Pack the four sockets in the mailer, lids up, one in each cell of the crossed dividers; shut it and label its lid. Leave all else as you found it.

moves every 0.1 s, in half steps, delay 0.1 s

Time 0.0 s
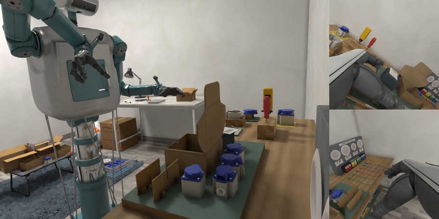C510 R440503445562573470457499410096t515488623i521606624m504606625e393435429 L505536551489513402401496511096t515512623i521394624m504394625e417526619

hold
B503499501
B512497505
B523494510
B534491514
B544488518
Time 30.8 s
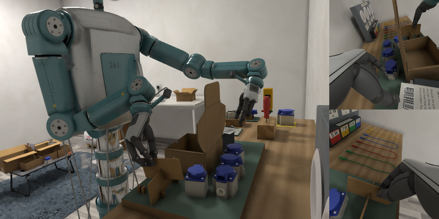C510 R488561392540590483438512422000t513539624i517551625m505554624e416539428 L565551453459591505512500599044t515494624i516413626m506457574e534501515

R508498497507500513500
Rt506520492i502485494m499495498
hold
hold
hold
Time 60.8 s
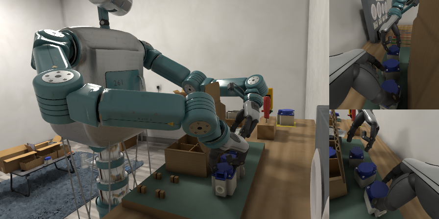C510 R535565386490591541597500524025t515518624i515572625m506544571e447510363 L554561427442582495492500600044t515494624i516413626m506457574e532520504

R422448494500504500500m500500497e415464454
R406454495500506500500m500500497e399466457
R402460503e398468467
R405462517502504500500i501480495m500500497
R415460536
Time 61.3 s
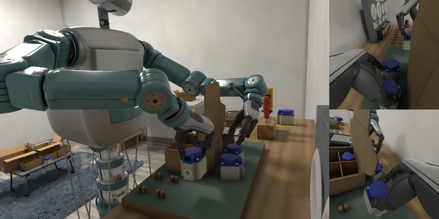C510 R513552386492591541598500520025t515518624i516572625m506544567e425502352 L554561427442582495492500600044t515494624i516413626m506457574e532520504

R443466566m500500497
R477476591
R509484601502498502500
R525488602502496502500m500501498
R533492601
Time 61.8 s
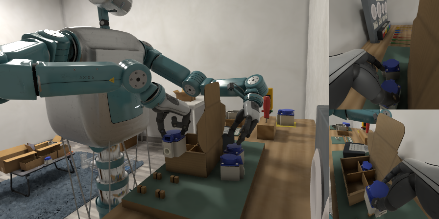C510 R505545407492591542598500520025t515518624i515572625m506544564e417498351 L554561427442582495492500600044t515494624i516413626m506457574e532520504

R537494599500496500500e585520520
R541494599e588518526
R541496599500496500500e590522535
R541498597e589524543
R540500591500498500500e581522546
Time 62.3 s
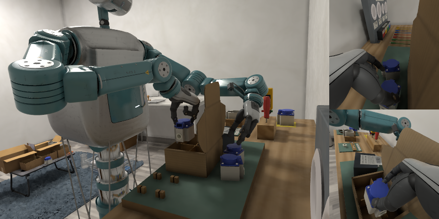C510 R515544434490591541597500523026t515518624i515572625m506545562e440504357 L554561427442582495492500600044t515494624i516413626m506457574e532520504

R531506570500498498500e561518541
R521512548500498498500
R508510523
R502504506
R500500500
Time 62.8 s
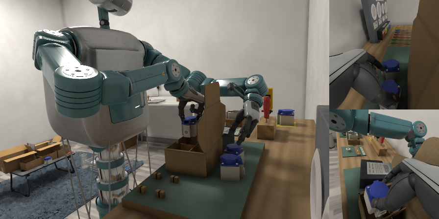C510 R521546448490591541597500525026t515518624i515572625m506545562e455509366 L554561427442582495492500600044t515494624i516413626m506457574e532520504

R500500500
R500504500
R500522500500502500500
R502544498
R502562498
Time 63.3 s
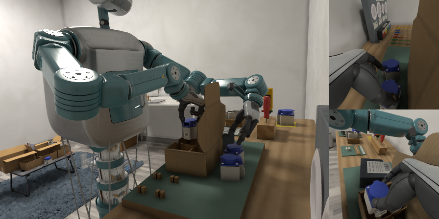C510 R521549448490591541597500524026t515518624i515572625m506545562e454510367 L554561427442582495492500600044t515494624i516413626m506457574e532520504

R500568500
R498560500
R500546500
R500536500
R500528500
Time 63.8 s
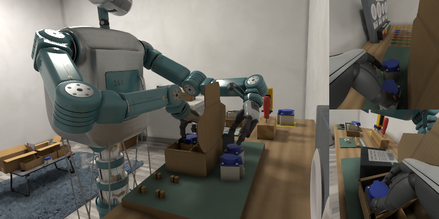C510 R521565448490591541597500524026t515518624i515572625m506545562e451518370 L554561427442582495492500600044t515494624i516413626m506457574e532520504

R500514500
R500504500
hold
hold
Rt500511498i501490498 L500514500t500495500i500504500
Rt499500500i500499500 L500530500
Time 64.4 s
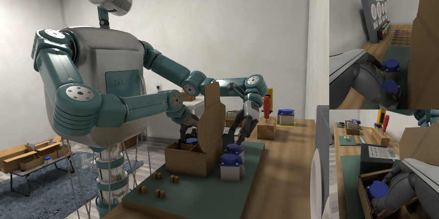C510 R521567448490591541597500524026t515518624i515572625m506545562e451519370 L554561427443582495492500600044t515494624i516413626m506457574e532520504

Rt500499500i500501500 L500536500t500495500i500504500
R500500500t500498500i500502500 L500532500t500496500i500504500
R500494500t500498500i500502500 L502518500t500496500i500505500
R500484498t500498500i500502500 L502506500
R498462494t500498500e503476486 Lt500496500i500505500
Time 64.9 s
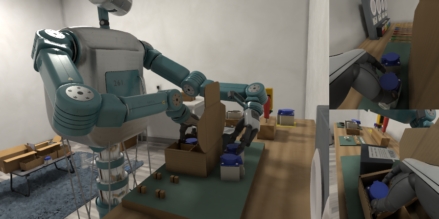C510 R521566448490591541597500524030t515515624i515575626m506545562e451519370 L554568427442582495492500600034t515487624i516420626m506457574e531520502

R491446485t501500500i500503500m500499503 Li500505500
R473456454500500498500t500501500i500502500m500499506 Lt500496500i500505500
R457474423502500498500t500502500 Lt500496500i500506500
R451490406504500498500m500500506 Lt500501500i500501500
R453502402504498498500m500500506 Lt500493499i500507498m500500499
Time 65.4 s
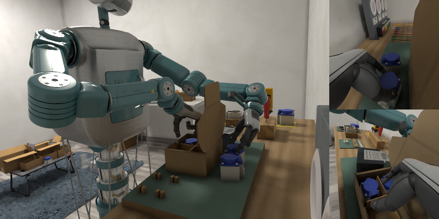C510 R514556436492590542597498524031t515515624i515578625m506544568e443512362 L554568427442582495492500600028t515484624i516426626m506457574e531520502

R455508401504498498500m500500505 Lt501485498i501514497m500500497
R459508399m500500504 L500496502t502479496i502519495
R463508399504500498500 L506476506m500500497
R469508398504498498500 L515452515t501480496i502520495m500500497
R482508394504496498500 L533438536m500500497
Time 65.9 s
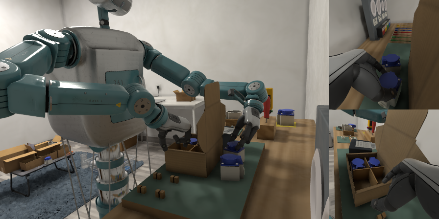C510 R503558408493589545597495524030t515515624i515578625m506543574e420503353 L555565428443582495492500600025t515482624i515427625m506457571e531520503

R497506398504494498500e484492497 L548438560500498500500m500500497
R532504416504490500500e532506502 L553442576t502480496m500500497
R568502441504484502500e579520512 L550446584
R591498483504480504500 L538452591500498500500m500500497
R601496519502482506500 L521458596
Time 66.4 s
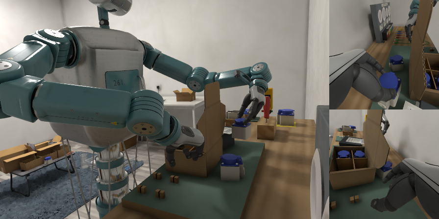C510 R511559386488587548594494533030t515515624i515578625m506543574e423504353 L567549447443582494490500600025t515482624i515427625m506457567e538516515

R601494543498482504500 L491466600500498502500
R596494555496482504500 L461476595m500499498e482532607
R590498563496484504500 L432484579500498502500
R582502562498486502500 L414488558500496502500
R561510550498490502500 L400492521500494502500
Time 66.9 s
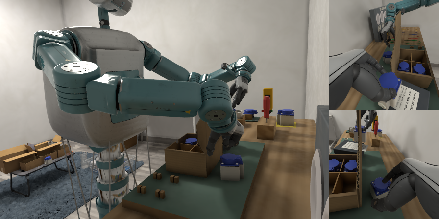C510 R537558400476586545587499549030t515515624i515578625m506543574e455507366 L558542471443582493488500599026t515482624i515427625m506456563e534523540

R540516535498494502500 L397492485500494502500
R521512516498496500500 L403492451500494502500
L415496430500492502500
L424500418500492502500
L430502413500494500500
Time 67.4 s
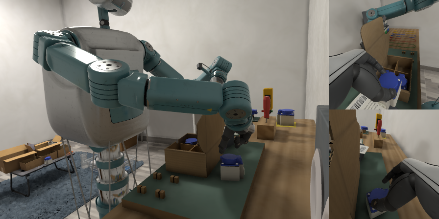C510 R544561406474587543585500553030t515515624i515578625m506543574e469507378 L533540461444582489481500598026t515482624i515427625m506456563e526531548

L434504411500494500500
L436506411498494500500
L438510411498496500500
L442514416500496500500
L455520433
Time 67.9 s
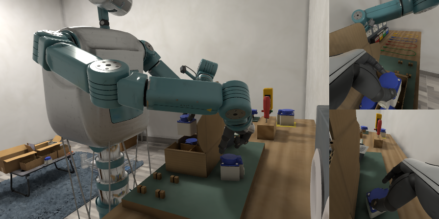C510 R544561406474587542585500553030t515515624i515578625m506543574e468507378 L515542437444582487476500597026t515482624i515427625m506456563e523537531

L469520456498498500500
L485514479
hold
L500500500
hold
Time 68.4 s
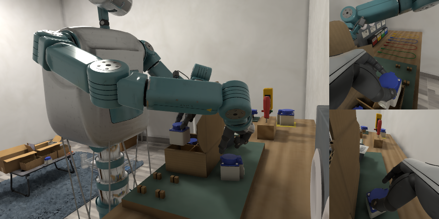C510 R544561406474587542585500553030t515515624i515578625m506543574e468507378 L510546428444582486475500597026t515482624i515427625m506456563e520539523

Rt500498500i500503500 L500502500500498500500t501480496m500499499
Rt500492500i500508500 L500522502500494500500
Rt500491500i500509500 L500544506500492500500
L500562504500494500500e468522520
L500570502
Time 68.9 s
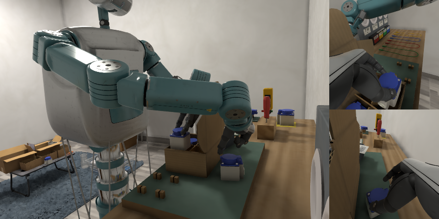C510 R544561406474587542585500553041t515508625i515586626m506543574e468507378 L510552429445582483471500596026t514482624i515427625m506455562e518541525

L500562500
L500548500
L502536500
L500526500
L500514500
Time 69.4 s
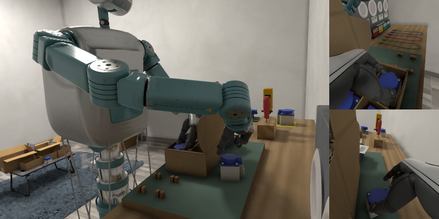C510 R544561406474587542585500553044t515506624i515587626m506543574e468506378 L510566429445582483471500596026t514482624i515427625m506455562e512544528

L500504500
hold
hold
R500516500t500506500i500496500 Lt501490498i502510498
R500530500 Lt500501500i500501500
R500534500500498500500i500496500 Li500499500
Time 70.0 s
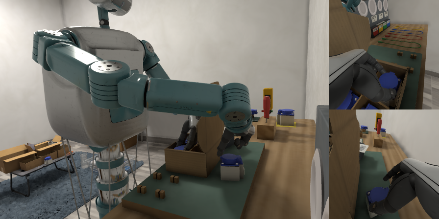C510 R544563406474587542585500553041t515509625i515585626m506543574e469507379 L509567429445582483471500596027t514483624i515427625m506455562e511545528

R500532500t500504500i500496500 Lt500501500i500498500
R500520500500498500500t500503500i500495500 L500494500t500501500i500498500
Rt500503500 L500484500t500502500
Rt500503500i500495500 L502462500500502498500
R500500500t500503500i500495500 L506442504502506496500t500501500i500499500m500501502
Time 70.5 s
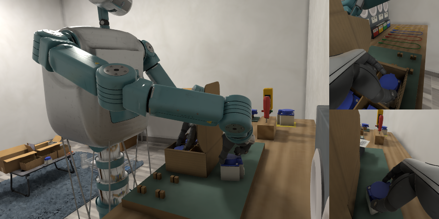C510 R544568406473587542584500554032t515514624i515579626m506543574e471509383 L509565429445582483471500596031t514485624i515424625m506455562e512544528

Rt500504500i500494500 L513438513503520484500t500499500i500498500m500502507
Rt500504500i500494500 L523444522506534470500m500502507
Rt500504500i500499500 L528456526505540464500t501499500m500501507
Rt500505500 L530468528503542464500m500500506
Ri501494499 L530474530501544464500
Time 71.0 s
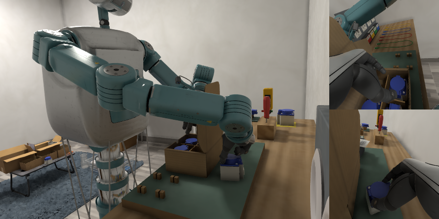C510 R544568406473587542584500554027t515517625i515575626m506543574e471509383 L515551434463593498496501600030t515485624i515423625m506457570e523536525

R500496500t501511498i502485497m500500497 L530476532497544462500t500499500
R498476500500502500500t501518496i502478495 L530480534493544463500
R496450498500506500500t502520496i503479495m500500497e475478456 L530480532490544465500
R489424491500514500500t501514497i502486497m500500497e455466433 L528480532486544465500
R481406485502522500500t501512498i502489498m500500497e439462421 L528482534484542465500
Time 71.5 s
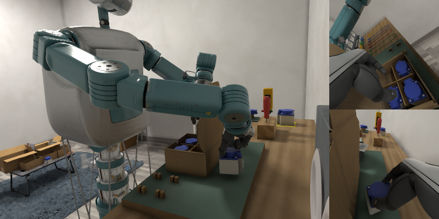C510 R544561406474587543586500551025t515518625i515572625m506544571e468507378 L525545443498600501537500593030t515484624i515422625m506457574e532527528

R475398480502528500500t501514497i501487497m500500497e431458425 L527482536482542467500
R472398478502532500500t501516497i501485497m500500497e432452435 L527482536480544470500
R470400476500532500500t502518496i502483496m500500497e434448445 L527484536476544472500
R470402474500532500500t502520496i502481495m500500497e439446456 L527484536474542472500
R472402470502532500500m500500497e442446464 L529486536472542474500
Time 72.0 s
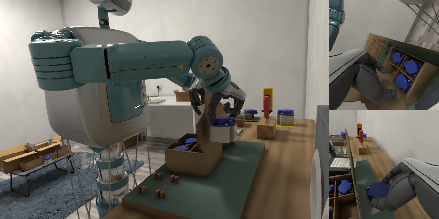C510 R537534399488587548597500525025t515518624i515573625m506544567e451495359 L533540452523594476571501571030t515484624i515422625m506457574e534523541

R472402466502532500500m500500497 L531488536470544478500
R468404466502534502500m500501498 L531492536469544480500
R466404469502536502500 L534494535467542482500
R462406477500540500500 L538496533465544485500
R458412493500546500500 L542498531465544487500
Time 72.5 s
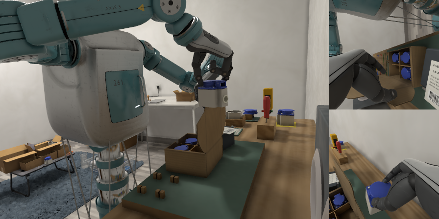C510 R529507391504587550600500493025t515518624i515572625m506544563e435481351 L542537461523577441593501537030t515484624i515422625m506457574e530521556

R454438525500552502500 L542504525465542491500
R454468557502554502500 L539510517468538494500
R460506577502552502500 L530516498476528496500
R470536586502550502500e541482509 L519518485484518497500
R480558585500546500500e575492517 L509514487
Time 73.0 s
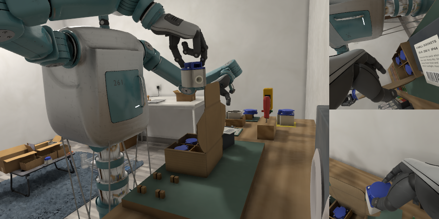C510 R518499403526587542585500448025t515518624i515572625m506545563e427471350 L551538464503556417600501504030t515484624i515422625m506457574e529524554

R488570577500544500500e600508527
R497582564502544500500e613524540
R506590551502544500500e613538548 L500498500500500500500
R513596539500544500500e606552556
R518598529500544500500e594566565 L500500500
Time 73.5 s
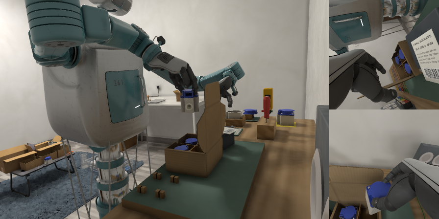C510 R517520420541587529557500418025t515518624i515572625m506545563e452475358 L551539462502554416600500502030t515484624i515422625m506457574e530524552

R521598520500540500500e572568561
R523594512500536500500e550564552
R522576502500526500500e529550538
R518552497500516500500
R510526497
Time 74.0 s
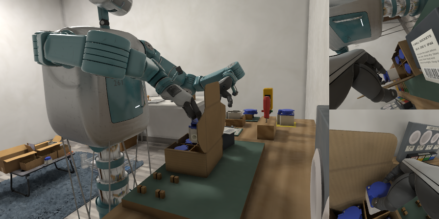C510 R523544423548587514528500404025t515518624i515572625m506545563e470492373 L551539462502554416600500502030t515484624i515422625m506457574e530524552

hold
R500500500
hold
R500502502 Lt500497500i500502500
R500522502500496500500 Lt500492500i500508500
R498544502500492500500 Lt500498500i500502500
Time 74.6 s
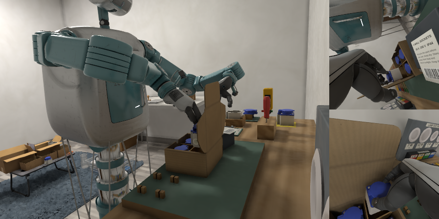C510 R525547423548587514527500404025t515518624i515572625m506545563e470494374 L551539462502554416600500502028t515483624i515423625m506457574e530524552

R498560500e494526502 Lt500492499i501508499m500500499
R500568500 Lt500498500i500503500m500500501
R500560502t500520496e491542507 Lt500496500i500504500
R500548502e484546505 Lt500498501i500503501
R500534500e484540503 Lt500499500i500502500
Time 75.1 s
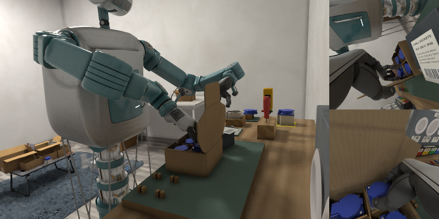C510 R524563423547587515530500405025t515518624i515572625m506545563e469502376 L551539462502554416600500502018t515476624i515430625m506457574e530525552

R498526500e488528503 Lt501491498i501510498m500500498
R498516500e492516501 Lt500498499i500503499m500499500
Lt501492498i501508498m500500498
Lt499503501i499496501m500500501
Lt500499500i500501500m499500500
Lt499504501i499495501m500500501
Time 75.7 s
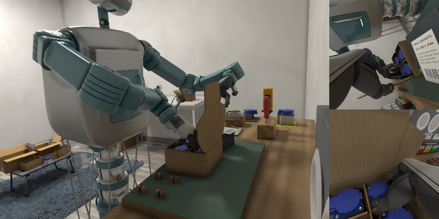C510 R524567423548587515530500405025t514518624i515573625m506545563e466509376 L551539462502554416600500502009t516471623i516436624m506457573e530524552

Re482530501
R502500500e464558503
Re455568509
Re455568515
R500500500e455566519
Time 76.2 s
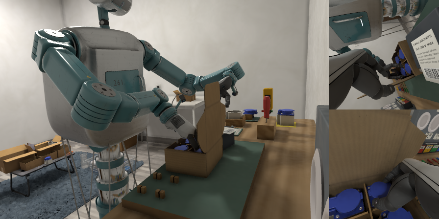C510 R524567423547587516530501405025t514518624i515573625m506545563e460519377 L551539462502554416600500502014t515473624i515433625m506457574e530524551

R500500500500500498500e454562525
Re454560531
Re455556537
Re457554543
Re458552549
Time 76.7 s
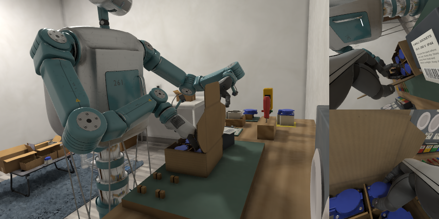C510 R524567423547587516530501405025t514518624i515573625m506545563e447535385 L551539462502554416600500502014t515473624i515433625m506457574e530524552

Rt503520496e467540542
hold
hold
R500502500t502518496i503483496
Rt500508499i501492499
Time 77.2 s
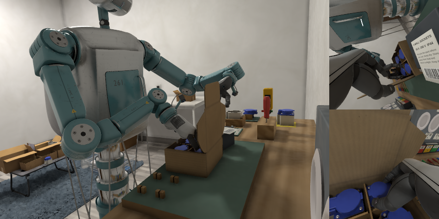C510 R524567423548587515530500405025t515518624i515572625m506545563e441543392 L551539462502554416600500502014t515473624i515433625m506457574e530525552

Rt499500500i500501500
Rt499499500
Rt500498500i500502500
Rt500498500i500502500
Rt500498500i500502500
Rt499498500
Rt499498500i499502500
hold
Ri499502500
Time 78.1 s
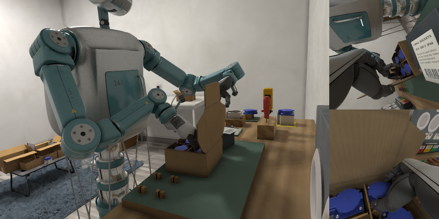C510 R524567423548586515530500405031t515514624i515576625m506545563e441543392 L551539462502554416600500502014t515473624i515433625m506457574e530524552

R500496500t500501500
R500488500
R492470505500498500500i500501500m500499502
R481452513t500501500i501500500m500499506
R475448510495484508500i501500500
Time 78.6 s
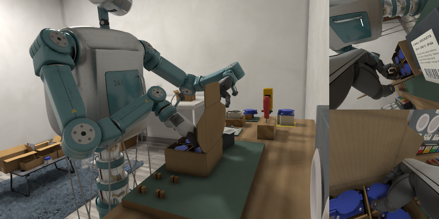C510 R523564423548586516531500405032t515514624i514578625m506544563e441543392 L551539462502554416600500502014t515473624i515433625m506457574e530525552

R474456502491464515500m500500506
R476470494489450519500m500500505
R483480491487446519500t500501500m500500505e496464442
R485486491485446519500e498458444
R487488489483446517500
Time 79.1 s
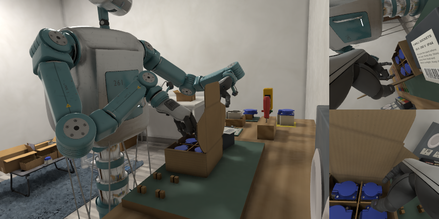C510 R517554424530593521560498420030t515515624i515577625m506543572e442537383 L551539462502554416600500502014t515473624i515433625m506457574e530525552

R491488487481446515500
R493488487479446515500
R495488486477446512500
R497488484477446508500
R501488482477446506500
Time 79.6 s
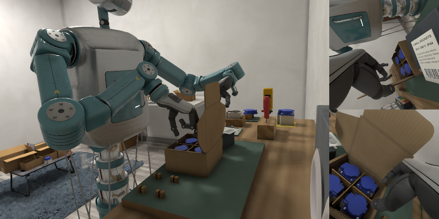C510 R513551420508599511592497461030t515515624i515577625m506543574e441526371 L551539462502554416600500502014t515473624i515433625m506457574e530524552

R503488480476446504500e497454464
R504488478476446502500
R504486478476446498500
R504486478476446496500
R504488478476444494500
